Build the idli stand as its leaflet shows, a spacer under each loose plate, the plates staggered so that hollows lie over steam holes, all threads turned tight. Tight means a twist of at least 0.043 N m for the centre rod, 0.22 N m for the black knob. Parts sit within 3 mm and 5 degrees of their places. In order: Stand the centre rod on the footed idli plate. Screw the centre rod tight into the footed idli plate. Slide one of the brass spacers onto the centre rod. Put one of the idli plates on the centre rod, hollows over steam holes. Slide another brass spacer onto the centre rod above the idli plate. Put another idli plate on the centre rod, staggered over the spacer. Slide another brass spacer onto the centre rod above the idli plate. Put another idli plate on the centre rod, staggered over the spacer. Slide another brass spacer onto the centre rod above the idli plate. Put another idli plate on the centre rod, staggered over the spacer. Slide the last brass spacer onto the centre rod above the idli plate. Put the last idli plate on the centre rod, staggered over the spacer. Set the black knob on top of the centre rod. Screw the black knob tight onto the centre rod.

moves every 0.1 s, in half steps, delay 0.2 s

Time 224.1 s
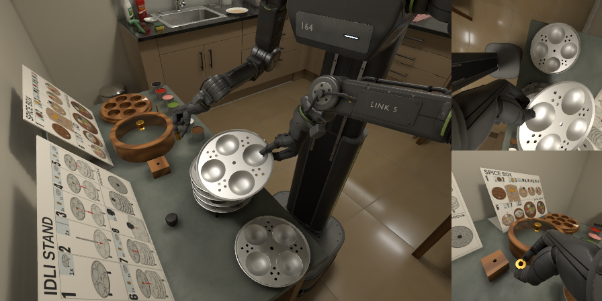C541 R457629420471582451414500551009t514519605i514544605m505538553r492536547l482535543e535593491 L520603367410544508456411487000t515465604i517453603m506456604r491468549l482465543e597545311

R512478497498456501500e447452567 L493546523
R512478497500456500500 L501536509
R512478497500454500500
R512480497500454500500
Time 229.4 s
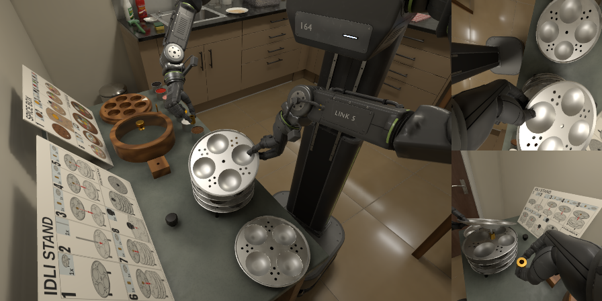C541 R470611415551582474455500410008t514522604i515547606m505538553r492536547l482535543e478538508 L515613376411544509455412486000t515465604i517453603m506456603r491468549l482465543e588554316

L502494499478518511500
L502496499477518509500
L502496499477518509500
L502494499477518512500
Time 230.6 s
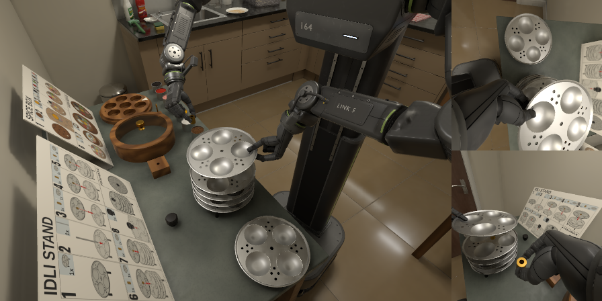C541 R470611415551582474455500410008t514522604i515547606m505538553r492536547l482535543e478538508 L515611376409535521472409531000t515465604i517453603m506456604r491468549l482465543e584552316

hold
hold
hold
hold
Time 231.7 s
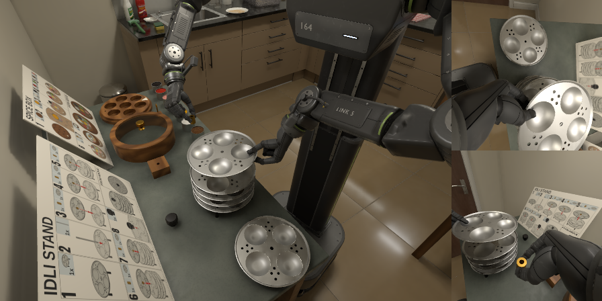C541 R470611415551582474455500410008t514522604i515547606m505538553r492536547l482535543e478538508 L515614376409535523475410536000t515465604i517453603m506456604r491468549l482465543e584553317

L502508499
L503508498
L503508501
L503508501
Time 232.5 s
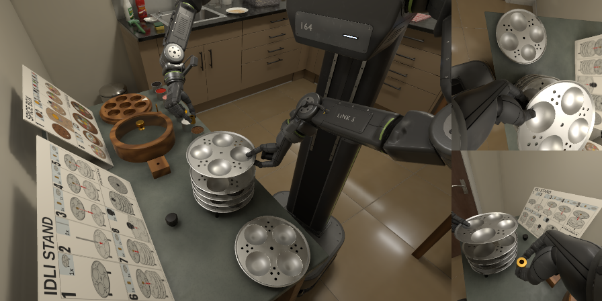C541 R470611415551582474455500410008t514522604i515547606m505538553r492536547l482535543e478538508 L514617376408530524479409535000t515465604i517453603m506456603r491468549l482465543e586556318

L504510500
hold
hold
hold
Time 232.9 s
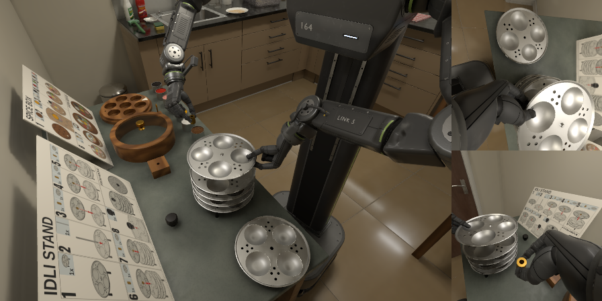C541 R470611415551582474455500410008t514522604i515547606m505538553r492536547l482535543e478538508 L515618376408530524480409535000t515465604i517453603m506456604r491468549l482465543e586557318

hold
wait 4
L503504512500486500500
L503508524502470499500
L503512536502458496500
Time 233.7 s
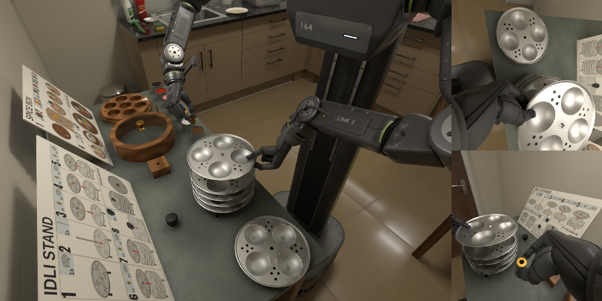C541 R470611415551582474455500410008t514522604i515547606m505538553r492536547l482535543e478538508 L515619376408530524479409535000t515465604i517453603m506456604r491468549l482465543e586557318

L501512541502452496500e455556557
L497512546505454497500e397502557
L497512542503458498500e311408574
L495510531500460500500e291368588
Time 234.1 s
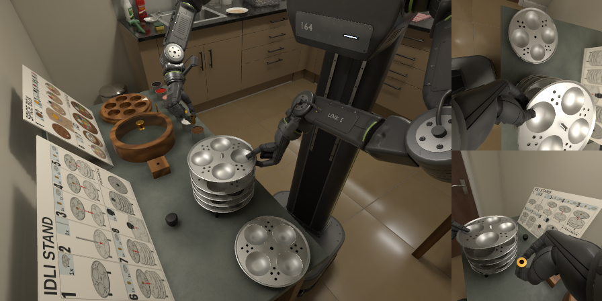C541 R470611415551582474455500410008t514522604i515547606m505538553r492536547l482535543e478538508 L515621380405532507472409530000t515465604i517453603m506456603r491468549l482465543e582564324

L496512516497462499500e317372607
L497512514495460499500e365406614
L499508517497462499500e405436606
L498508515497468499500e438464584
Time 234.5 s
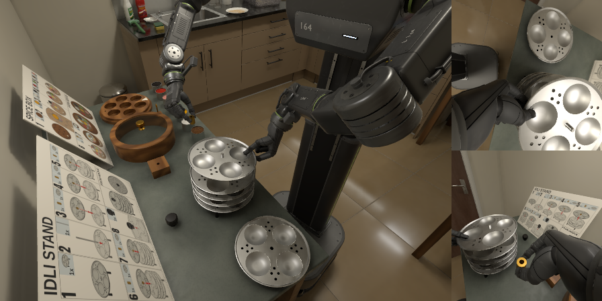C541 R469612415552582474455500410008t514522604i515547606m505538553r492536547l482535543e478538508 L513623385406532487466408521000t515465604i517453603m506457603r491468549l482465543e554551336

L497510514500476500500e463482559
Rt502512497
L500504504500492500500
hold
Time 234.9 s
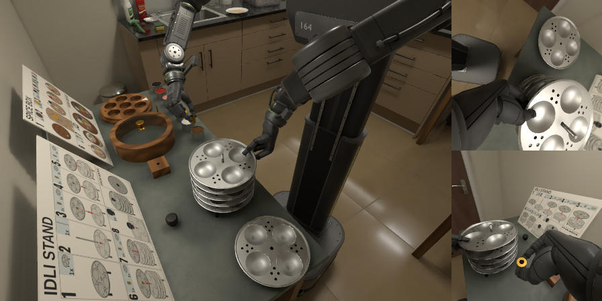C541 R470611416551582474455500410008t514522604i515547606m505538553r492536547l482535543e478538508 L512625387410532470462409516000t516465604i517453603m506457603r491468549l482465543e541543351

hold
hold
hold
L503500501500500500500
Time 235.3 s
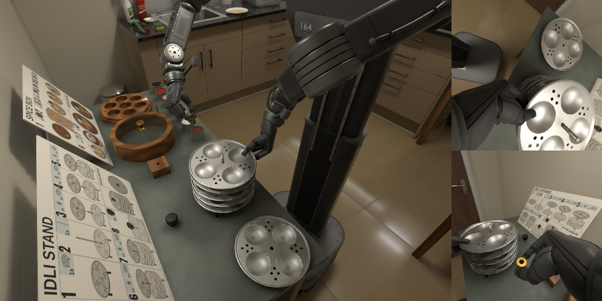C541 R470611415551582474455500410008t514522604i515547606m505538553r492536547l482535543e477538508 L512625388411532467462409515000t516465604i517454603m506457603r491468549l482465543e540543353

hold
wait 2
L504498500497500499500
L503498498495500496500
L503498498494500494500e493492511
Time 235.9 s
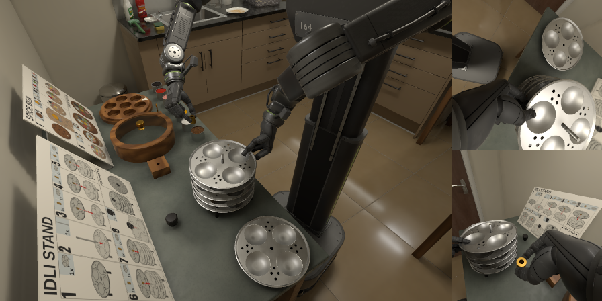C541 R470611415551582474455500410008t514522604i515547606m505538553r492536547l482535543e477538508 L512625388411532467461409515000t516465604i517454603m506457603r491468549l482465543e540543353

L503498498492500495500e490490515
hold
L503498501496500498500
hold
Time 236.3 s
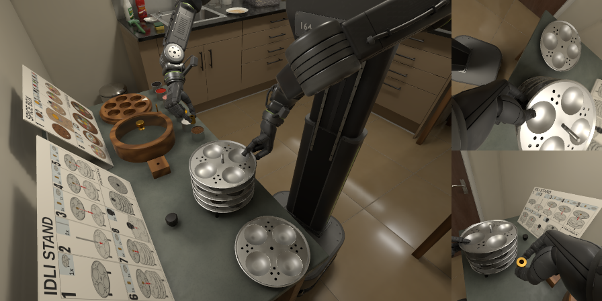C541 R470612415551582474455500410008t514522604i515547606m505538553r492536547l482535543e477538508 L512625388412534466459410517000t516465604i517454603m506457603r491468549l482465543e539542354

hold
hold
hold
hold
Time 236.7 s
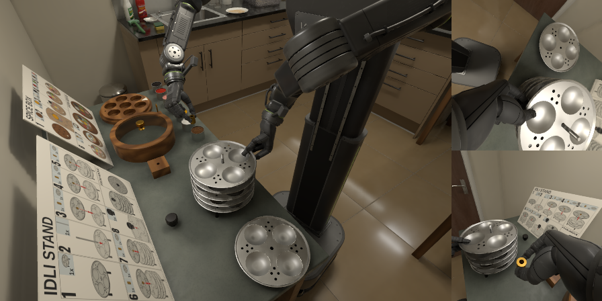C541 R470611415551582474455500410008t514522604i515547606m505538553r492536547l482535543e477538508 L512625388413535466458411518000t516465604i517454603m506457603r491468549l482465543e539541355

Lt498487495i500505499m499506497
Lt499500500i500501500m500501500
Lt500501500i500499500m500499500
Lt500501500i500498500m500498500
Lt500501500i500497500m500497500
Lt500502499i499497500m500497500
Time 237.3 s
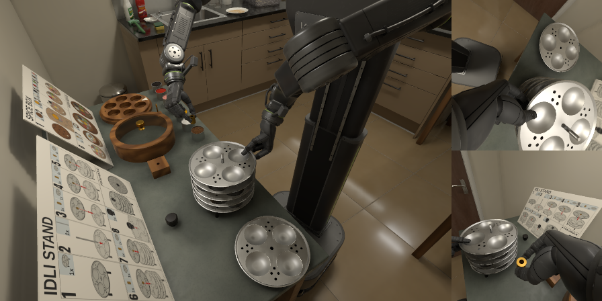C541 R470611415551582474455500410008t514522604i515547606m505538553r492536547l482535543e478538508 L512625388413534466458411518000t516468605i518453604m506457603r491468549l482465543e539541355

Lt498511499i500488501m501490501r500500503l500500501
Lt498511500i501484501m501488502l500502505
Lt498509500i502489501m500490502l500501503
Lt498504500i501497500r500499503
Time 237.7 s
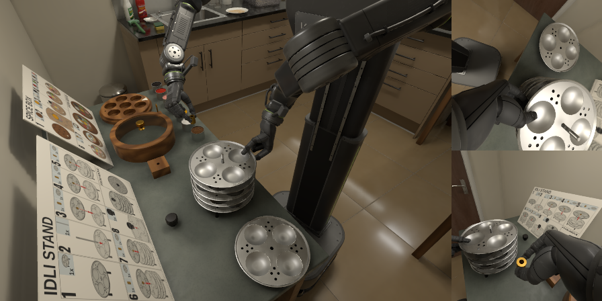C541 R470611415551582474455500410008t514522604i515547606m505538553r492536547l482535543e477538508 L512625388413534466458411518008t516471604i517448604m506452603r491468550l482465543e539541355

Li501503500m499497500r500499503l500500501
Li501504500m499497500
Ll500500502
L503498498m499497501r500499501
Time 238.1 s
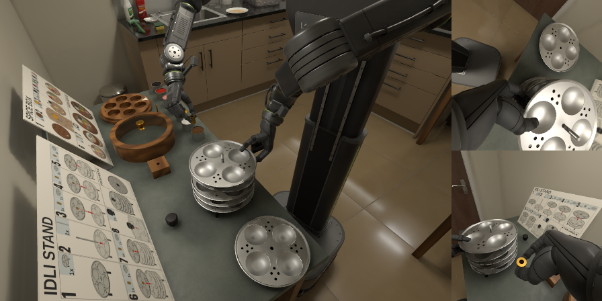C541 R470611415551582474455500410008t514522604i515547606m505538553r492536547l482535543e477538508 L512625388413534466458411518026t513479604i519439605m506443605r491467554l481466547e539541355

L504496500
L505494501l501500501
L509494507m500499501e492490514
Rt500512497i501486494 L516494511e487484524
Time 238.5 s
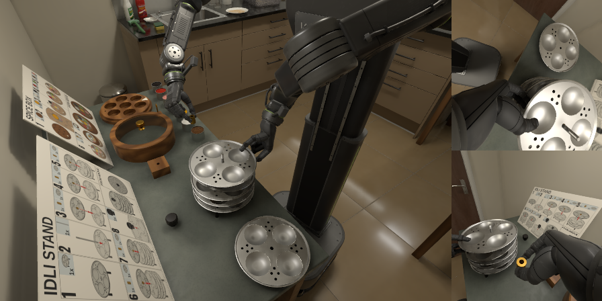C541 R470611415551582474455500410008t514522604i515547606m505538553r492536547l482535543e477538508 L512625388413534466458411519026t513480604i520441605m505441605r491466555l481466548e539541355

Re496496498 L527494519e481478539
L536496521l500501501e481478542
L534498517e486484534
L522498510500500500500m500500499
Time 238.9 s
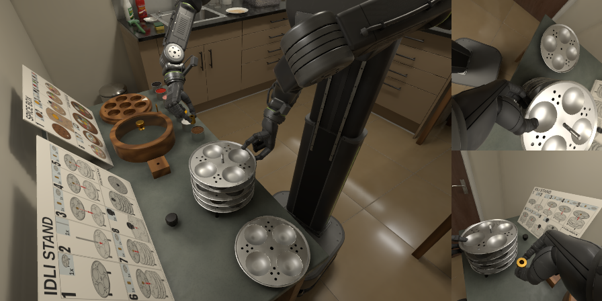C541 R470612415551582474455500410008t514522604i513546606m505538553r492536547l482535543e477538508 L514624389413534466458411519026t513480604i520441605m505440606r491466555l482466549e537539358

Lm500501499
hold
hold
hold
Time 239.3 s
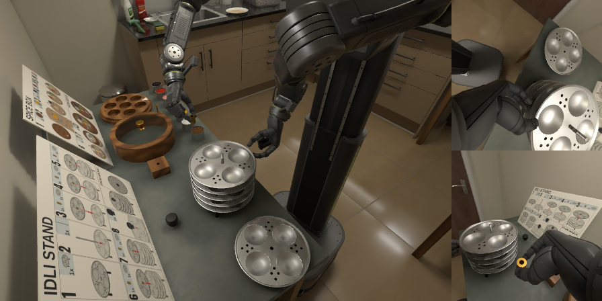C541 R470611416551582474455500410008t514521604i513546606m505538553r492536547l482535543e477537507 L518624391412534466458411519026t513480604i520441605m505441605r491466555l482467550e536537362

R508484493 L510498497500504500500
R512472486 L518494491500508500500
R521464473 L528490485500512500500
R527466463 L536486478502512499500
R530470456 L542486465506502494500e513486455
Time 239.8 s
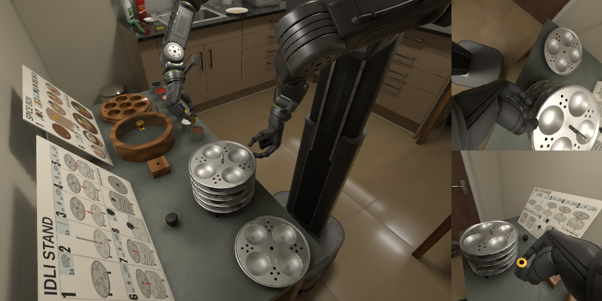C541 R470610415551582474455500410008t514521604i513546606m505538553r492536547l482535543e477537507 L519624391412535467458411519026t513480604i520441605m505441605r491466555l482467550e536537362

R531476454 L543486451513492487500e532490413
R531480451t499513497 L543494432523478477500e564502366
R533484450 L541504413533468466500e594502341
R534486447 L537518398540460457500e622506331
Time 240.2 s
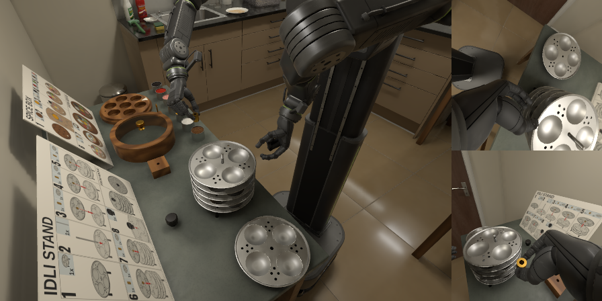C541 R474605409551582474455500410008t514521604i513546606m505538553r492536547l482535543e476538506 L525622386412538471456412518026t513480604i520441605m505441605r491466555l482467550e537535355

R535486449 L531526393545456454500e642512345
R535488449 L525534390547456453500e655524365
R534490452 L521540387548456455500e652532395
R536494451 L517548389546456456500e623530429
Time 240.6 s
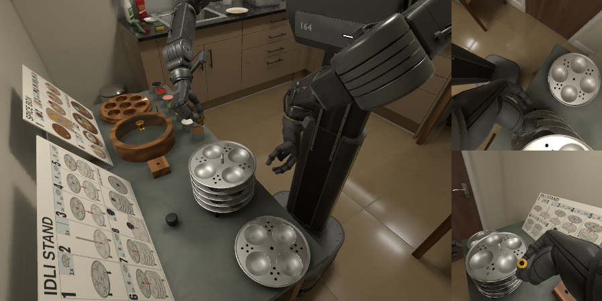C541 R479603401551582475456500410008t512521605i514546605m505538553r492536547l482535543e474542502 L531625372429561465437423491026t513480604i520441605m505441605r491466555l482467550e554536330

R533496450 L515552393544458457500e591528457
R533498450 L512552407538462463500e553524480
R532500448 L509550422533468469500e531526493
R533502450t502513497i502488496 L505544439526476477500e517530501
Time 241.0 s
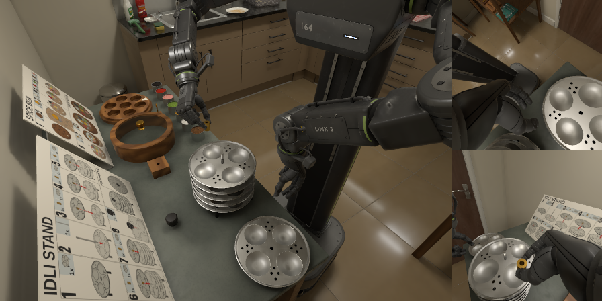C541 R484602393551582474455500410008t512521605i514546605m505538553r492536547l482535543e473547497 L535633354457585469427447458026t513480604i520442605m505441605r491466555l482467550e575540316

R533504450 L506542452517482482500
R532508453 L504542465
R532514455 L506540475
R528522462 L505530485502498499500
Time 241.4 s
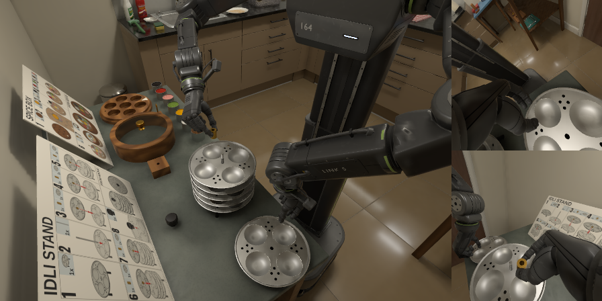C541 R489603385551582475456500410008t512521605i513546606m505538553r492536547l482535543e473554491 L536641343475594479428467439026t513480604i520442605m505441605r491466555l482467550e579545315

R522526470
R515520482t503513497i502487495
hold
hold
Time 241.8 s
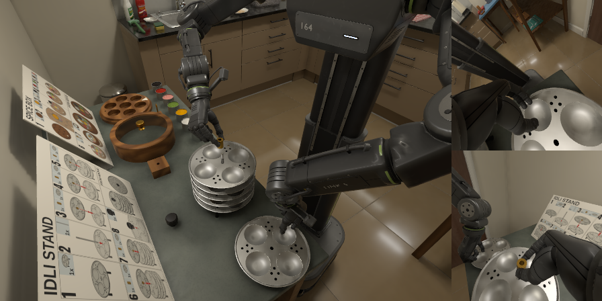C541 R493606378551582474455500410008t512521605i513546606m505538553r492536547l482535543e474561485 L537646340477595480429470437026t513480604i520442605m505441605r491466555l482467550e580549317

hold
hold
hold
hold
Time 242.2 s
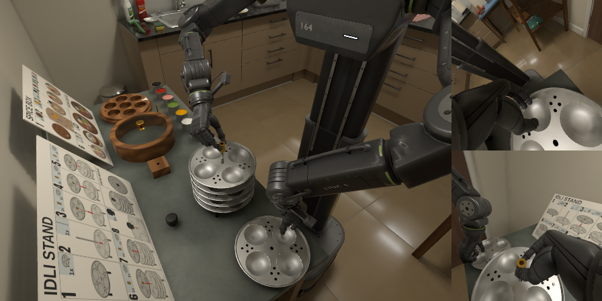C541 R494607377551582474455500410008t513521605i513546606m505538553r492536547l482535543e474562483 L537647340477595480429469437026t513480604i520442605m505441605r491466555l482467550e580549317

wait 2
R500504500 L506480506
R500508500 L512466512500498500500
R500510500 L522468524500494500500
R502508499 L532488534500492500500
R503508501 L530512531500492500500
R503508501 L522528522
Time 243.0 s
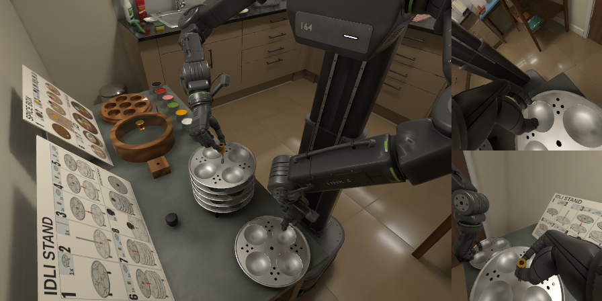C541 R493608377551582474455500410008t513521605i513546606m505538553r492536547l482535543e474563483 L538643341477595480429469436026t513480604i520442605m505441605r491466555l482467550e581546315

R503508501t500514496 L512526512
R503510501
R503510501
R503512501
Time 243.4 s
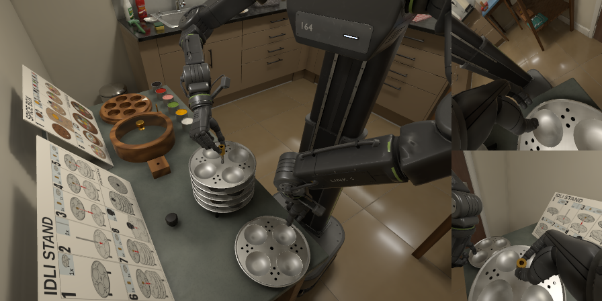C541 R493610376551582474455500410008t513521605i513546606m505538553r492536547l482535543e474563483 L542646345478595479432469434026t513480604i520442605m505441605r491466555l482467550e582548316

hold
hold
hold
hold
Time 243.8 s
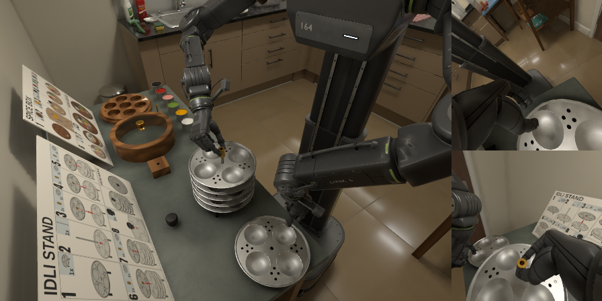C541 R493612376551582474455500411008t512521604i513546606m505538553r492536547l482535543e475564483 L542646345478595479432469434026t513480604i520442605m505441605r491466555l482467550e582549316

hold
Rt502513497
hold
hold
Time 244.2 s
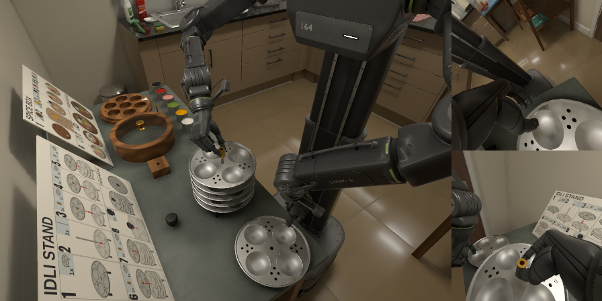C541 R493612376551582474455500411008t512521604i513546606m505538553r492536547l482535543e475564483 L542647345478595479432469434026t513480604i520442605m505441605r491466555l482467550e582549316

R501508502 L501508502498500501500t500499500
R501518502 L501516502t500491498i499503499m500504499r500500499l500500499e488506507
R501528502 L501524502t500498500i500500501m500501500r501500500l501500500
R501530502 L503526501t501491498i500504500m500504499r500500499l500500499
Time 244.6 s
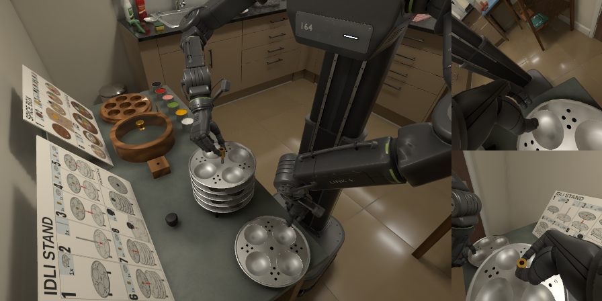C541 R493612376551582474455500410008t513521605i513546606m505538553r492536547l482535543e475564483 L542647345478595479432469434026t513480604i520442605m505441605r491466555l482467550e582549316

R501526502 L503524501t500503501i500500501m500500501r500500501l500500501
R501522502 L503520501
L502516499i500499500
L501512502
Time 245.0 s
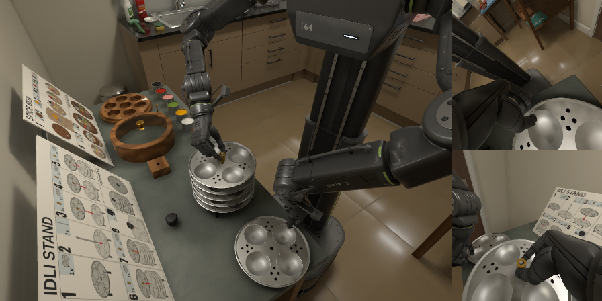C541 R493617376551582474456500410008t513521605i513546606m505538553r492536547l482535543e476566482 L542651345478595478432469434016t513473603i520444605m505444605r492466555l482467549e581551317

L501508502
Lt500501500
hold
hold
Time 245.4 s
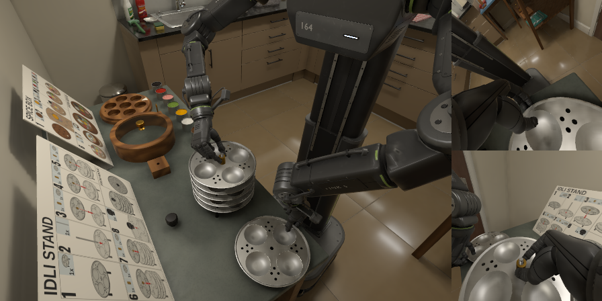C541 R493619376551582474455500410008t513521605i513546606m505538553r492536547l482535543e476566482 L542653345478595478432469434022t513478604i520443605m505443605r492466556l482467550e580553318

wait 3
L500500500
hold
hold
L501500502
Li501499500
hold
Rt500510498i502491497 Lt500498500i500502500m500503499
Rt500503499i501497499 L501502502t500496500i500504500m500505499
Rt500499500i500501500 Lt500496500m500505500
Rt500499500i499501500 L500502500t500496500i500504500m500504500
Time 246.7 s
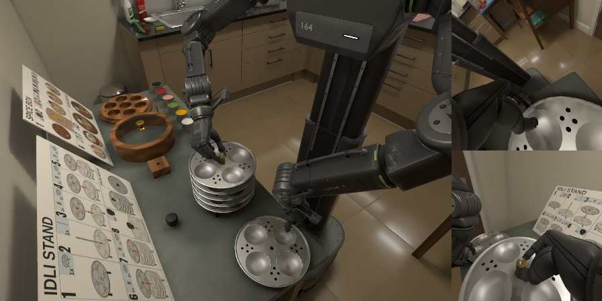C541 R493619377551582474455500410008t513521605i514546606m505538553r492536547l482535543e476566482 L541653345478595478432469434021t513478604i520444605m505444605r492466556l482467550e580553318

Rt500498500i499502500 L499502498t500496500i500504500m500504500
R496494505t500498500i499502500 L499504498t500496500i500504500m500505500
R486486508t500495499i499507499m500500501r500499501l500500501 L500504500498500504500t500501500i500504500
R473472516t500491500i499515499m500501503r500499504l500499503 L502504499492500507500i500504500m500504500
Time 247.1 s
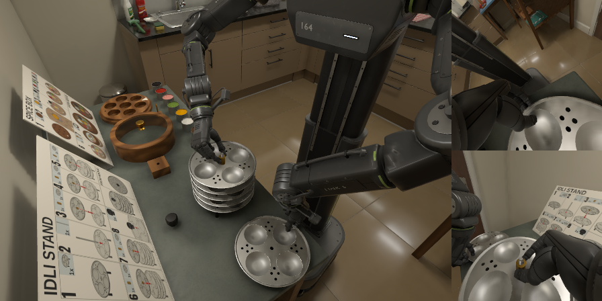C541 R493619377551582474455500411011t513519605i513548606m505538553r492536547l482535543e476566482 L541654345478595478432469434011t513473604i520449605m505450605r492466556l482467550e580553319

R457462521t500487500i500519499m500500504r500499503 L503504501490500511500i500499500m500505500
R441456514500502500500t500484500i500520500m500499506r500499506l501498503 L502504499484500516500m500505500e511502496
R426458500500506500500t500484500i500518500m500498506r500499504l501499503 L502504499480500521500t501487496i499504498m500504497r500500498l500500499e520508495
R407482477500512500500t500487499i500514500m500499504r500500504 L502504499476500526500t502475490i498510497m499508494l501500498
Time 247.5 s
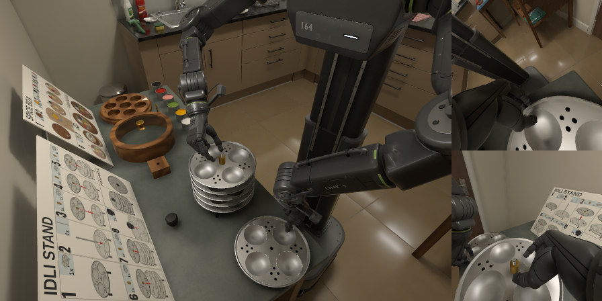C541 R489615379551582474455500411027t513510605i512561605m505538556r492535550l481534546e474563484 L541654345475594476433465435008t513474604i520453605m505455605r492466556l482467550e580553318

R392512453500516500500t500494500m500500502r500500502 L503502501474500527500t504468484i497514494m499511491r500500497
R388544434500518500500t499500500m500500501l500500502e490524422 L505500504474500527500t504473486i497513494l501500498
R390568426500518500500t500503500 L505500504478500525500t503475487i497514493m500511493r500500498l501500498
R400590423499518503500t500503500 L505500504479500524500r500500498
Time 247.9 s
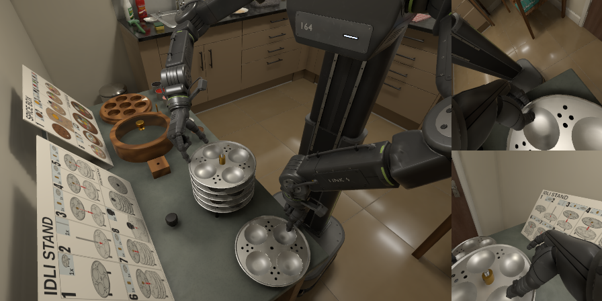C541 R476612376550582472451500413053t513493604i513581605m505537561r492534555l482533548e472559482 L541654345464586464438450440000t513467602i519455604m504458603r492466554l482467549e583554318

R413602424499516503500 L505500504482500520500i498513494r500500498l500500498
R434608432499514503500 L504498502488500514500i495510495r500500498l500500498
R457606444
R481592460502508503500 Lr500500498l500500498
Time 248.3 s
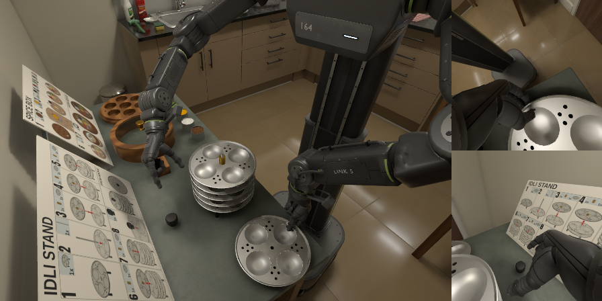C541 R459624364548581467444500417050t513497604i513582605m505536562r492534555l482533550e472566465 L541654345453576454445435447000t514467603i522458603m504459603r492466552l483467547e586556317

R497574476 L501500502i500512494r500500498l500499498
R504546488
R504524495
Li502513494m500510494r500499499l500499499
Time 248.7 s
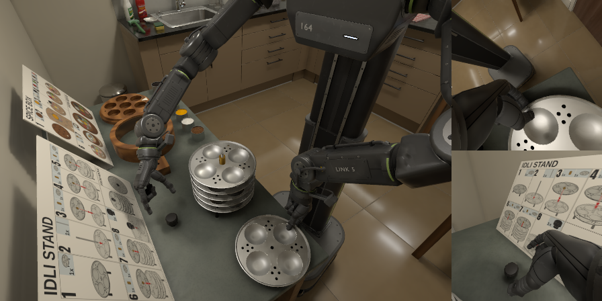C541 R453639356547581466441500420050t513497604i513582605m505536562r492534555l482533550e479574450 L541654345451573452448432449000t512467602i515457603m504459603r492467549l482467544e587556318

hold
hold
Lt502475487i499511494r499499499l500499500
hold
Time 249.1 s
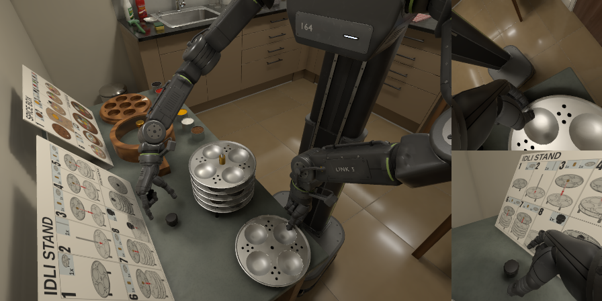C541 R453642355546582466440500420050t513497604i513582605m505536562r492534555l482533550e480575448 L541654345451573452448432449000t513467603i518457604m504459603r492466548l482466543e587557318

Li497510495r500499499
Li495508496r500499499
hold
Li497511495
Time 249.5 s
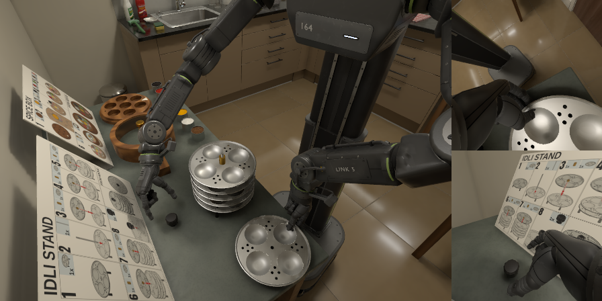C541 R453642355546582466440500420050t513497604i513582605m505536562r492534555l482533550e480575448 L541654345451573452448432449000t513467603i522458603m504459603r491465547l482465543e587557318

hold
Li499512494
hold
hold
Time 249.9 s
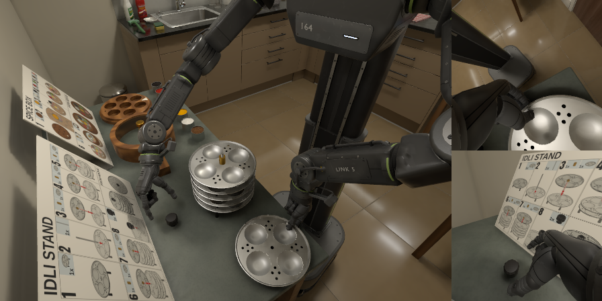C541 R453642355546582466440500420050t513497604i513582605m505536562r492534555l482533550e480575448 L541654345451573452447432449000t512466603i517457604m504459603r492464547l482465543e587557318

Li500513493m500510494
R502498503
hold
Lt502475487i498510495
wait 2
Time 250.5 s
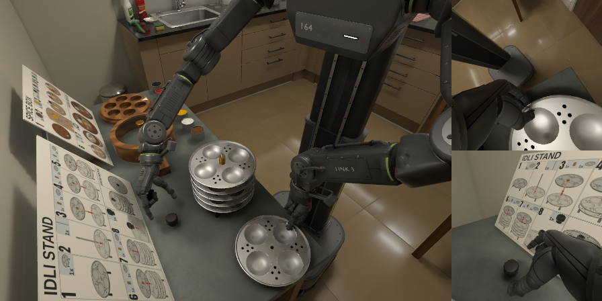C541 R453642355546582466440500420050t513497604i513582605m505536562r492534555l482533550e480575448 L541654345451573452448432449000t513467603i520458603m505459603r492464547l482465543e587557318

Lr500503502
hold
Lr500503502
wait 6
R509510495500494500500t500505500i500495500 L504498500496500505500
R514522489500490500500 L504494500491500508500
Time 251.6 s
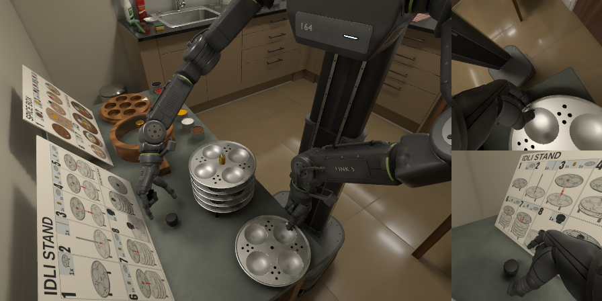C541 R453642355546582466440500420050t513497604i513582605m505536562r492534555l482533550e480575448 L541654345451573452448432449000t513467603i520458603m505459603r492468549l482465543e587557318

R521532485499488498500t500505500i500495500 L504492500488500512500
R524536486500490500500t500505500i500495500 L504492502487500513500
R522534487t500505500i500495500 L505492504486500515500
R520528490500496500500i500495500 L505490504484500516500
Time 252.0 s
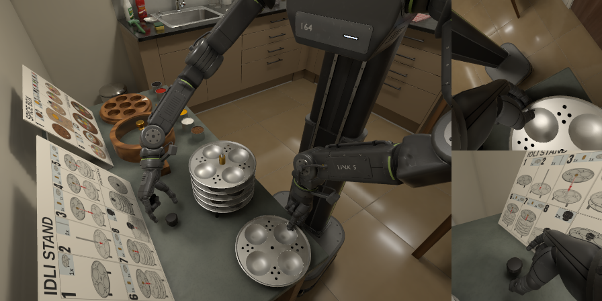C541 R455646354548582468444500417042t513502604i513576605m505536562r492534555l482533550e483576444 L541653344448569449451428452000t513466603i520458604m505458603r492468549l482465543e588557318

R515520493t500504500i500495500 L502486503483500518500
R512514497t500503500i500495500 L502484503481500519500
Rt500503500i500495500 L502480503483500518500
Rt500504500i500495500 L502476503484500516500
